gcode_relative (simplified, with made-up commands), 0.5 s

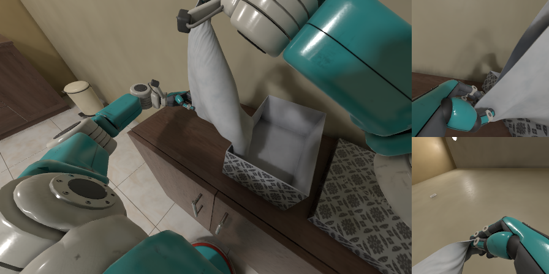R 365 232 363, 50 71 -50, 29 41 87, 0, tips 9 29 83, 14 33 83, 3 30 84, -8 28 80, -17 30 72. L 381 280 123, 0 -98 -21, -100 0 1, 10, tips 10 -19 82, 14 -38 83, 3 -41 82, -8 -37 81, -19 -39 72. Head 36 49. Camera 114 49 379, 53 38 -75, 58 -81 0

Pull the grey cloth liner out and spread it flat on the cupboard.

T1 G91 G1 X0.0 Y0.0 Z0.0 A0.0 B0.0 C0.0 S0.4
T2 G91 G1 X0.0 Y0.0 Z0.0 A0.0 B0.0 C0.0 S4.3
T2 M100 (thumb) 0.1 2.5 0.1
T2 M100 (index) 0.1 5.8 -1.6
T2 M100 (middle) 0.0 7.3 0.2
T2 M100 (ring) -0.1 5.5 -0.8
T2 M100 (little) 0.9 6.3 0.1
